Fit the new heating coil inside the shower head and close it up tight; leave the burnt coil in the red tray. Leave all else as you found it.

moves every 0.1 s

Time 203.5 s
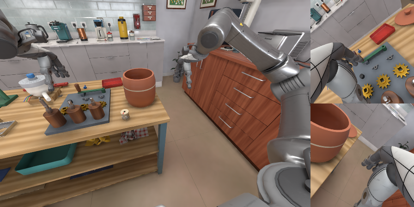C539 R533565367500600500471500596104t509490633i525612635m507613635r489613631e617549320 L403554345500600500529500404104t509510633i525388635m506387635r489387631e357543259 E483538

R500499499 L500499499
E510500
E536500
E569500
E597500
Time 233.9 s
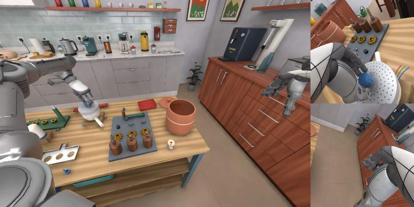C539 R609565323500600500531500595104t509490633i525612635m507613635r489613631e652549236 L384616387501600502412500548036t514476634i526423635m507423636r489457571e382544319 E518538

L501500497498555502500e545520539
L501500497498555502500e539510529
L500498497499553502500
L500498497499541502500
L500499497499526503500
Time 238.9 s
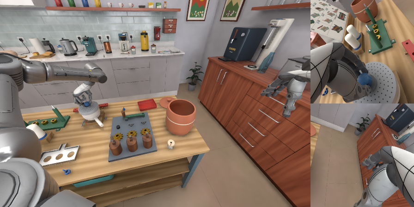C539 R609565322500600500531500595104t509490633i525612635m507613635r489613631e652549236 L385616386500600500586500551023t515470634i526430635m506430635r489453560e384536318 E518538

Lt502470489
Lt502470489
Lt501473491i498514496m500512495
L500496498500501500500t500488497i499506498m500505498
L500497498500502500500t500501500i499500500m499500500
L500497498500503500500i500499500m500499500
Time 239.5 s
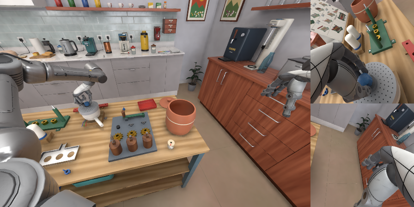C539 R609565323500600500531500595104t509490633i525612635m507613635r489613631e652549236 L384616386500600500587500550026t515472634i526429635m506430635r489453560e384536318 E518538

L500498498i500499500
L501499499500504500500t500499500i500499500m500499500
L501500499500508500500t500500499i500498500m500498500
L500500499500523500500t499504500i500495500m500494500r500501502
L499499499501541500500i500495500r500502505
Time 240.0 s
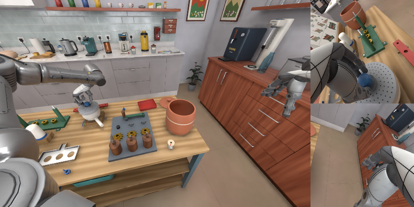C539 R609566323500600500531500595104t509490633i525612635m507613635r489613631e652549236 L384616387500600499597500526033t514474634i526425636m506425635r489454561e381536315 E518538

L500499498501551500500i500497500m501496500r500501506
L501499497500554500500t500501500r500501506e473494464
L501499498500555499500t500499500r500501505
L501499499501555499500r500502505
L500499499501555499500
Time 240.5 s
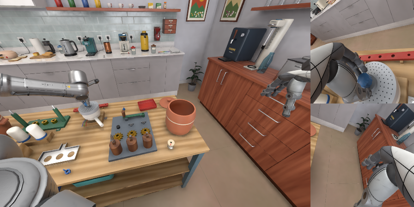C539 R609565323500600500531500595104t509490633i525612635m507613635r489613631e652549237 L385616387499600499574500433036t514475634i526423636m507423635r489456570e367533296 E518538

L501499498501555499500
L500498498501552499500
L500498498501548499500
L500498499501543499500
L500498500501538499500
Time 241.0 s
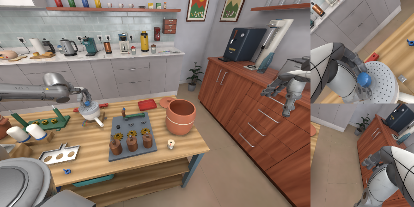C539 R609565323500600500531500595104t509490633i525612635m507613635r489613631e652549237 L385616387499600499494499400036t514475634i526423636m507423635r489457571e361532282 E518538

L499498500500533499500
L499498499500531499500
L500498499500531499500
L501498499500532500500
L502498499500532500500
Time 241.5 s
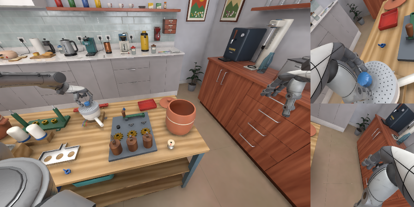C539 R609565323500600500531500595104t509490633i525612635m507613635r489613631e652549237 L384616387499600500440500420036t514475634i526423636m507423635r489457571e362532286 E518538

L502498499500536500500
L501498499499545500500
L501499499499552500500e524517549
L502500499499554499500
L501499499499555500500
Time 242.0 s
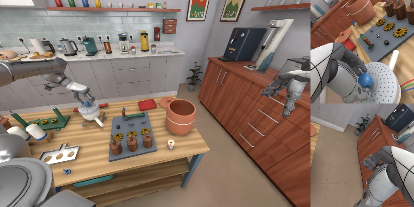C539 R609565323500600500531500595104t509490633i525612635m507613635r489613631e652549237 L385616387500600501400500496036t514475634i526423636m507423635r489457571e372538305 E518538

L500500498499555501500e541526554
L500499497498555501500
L501499497498555502500e548520545
L501500497498554502500
L501499497499554502500e532506524
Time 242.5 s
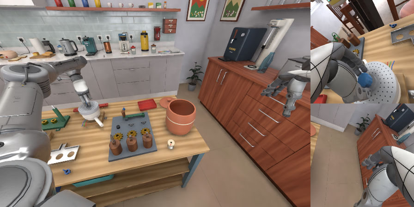C539 R609565323500600500531500595104t509490633i525612635m507613635r489613631e652549236 L385616387502600501444500583036t514475634i526423636m507423635r489457571e391548327 E518538

L500499497499549502500
L500497497499536502500
L500498497499522502500
hold
hold
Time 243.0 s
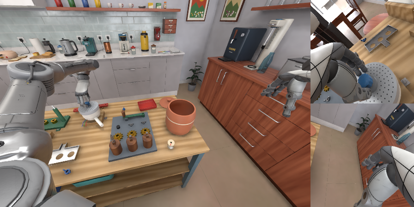C539 R609565323500600500531500595104t509490633i525612635m507613635r489613631e652549236 L385616387501600500487500599036t514475634i526423636m507423635r489457571e394547329 E518538

L500499499500500501500
hold
Lt500497500i500504500m500503500
L500499498500499500500t501494500i500507500m500507500
L500499498500498500500t501495500i500506500m500510500
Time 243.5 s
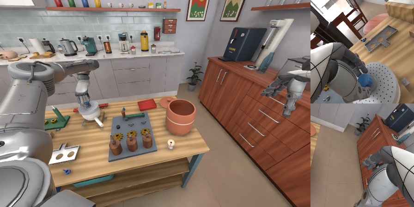C539 R609565323500600500531500595104t509490633i525612635m507613635r489613631e652549236 L384616387500600500486500599029t515473634i526428636m507427636r489457571e395547329 E518538

L501499498500498500500t500501500i500506500m500506500
L500499498500498500500t500497499i500502499m500502499
L500499499500497500500t501484496i499507498m499506497r500500498
L500499499500496500500t503472491i498511496m499511495r500500497
L501499498500494500500t503468488i498515495m499515493r500500497
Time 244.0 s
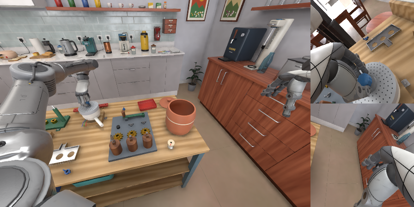C539 R609565323500600500531500595104t509490633i525612635m507613635r489613631e652549236 L384616387500600500480500598024t515470634i526430635m506430635r489457569e395548330 E518538

L501499498500485500500t503470489r500500497
L501498497500467500500t503470489i497515495r500500497e503503501
L501498497500453500500t503471489r500500497
L500498498501447500500t503470489r500500497
L500498498501446500500t503470489r500499497e468488474
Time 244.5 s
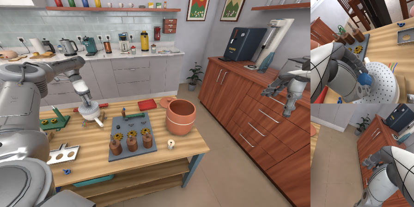C539 R609565323500600500531500595104t509490633i525612635m507613635r489613631e652549236 L384616387499600500420499560023t515469634i526430635m506430635r489457564e390547326 E518538

L501498498500446500500t503471489r500499497
L501498498500446499500t502471489
L501498498501447499500t502470489r500499498e464478454
L501498498502446499500t502470489
L501498498502446500500t502471489r500499499
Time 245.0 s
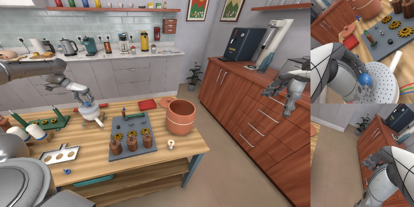C539 R609565323500600500531500595104t509490633i525612635m507613635r489613631e652549237 L384616387499600499406499465023t515469634i526430635m506430635r489455561e371536304 E518538

L500499498501449500500t502470489r500498499
L500499498501457499500t502471489
L500499498502463500500t502471489
L500499498502467500500t502471489
L500499498502468500500t502471490i498516495
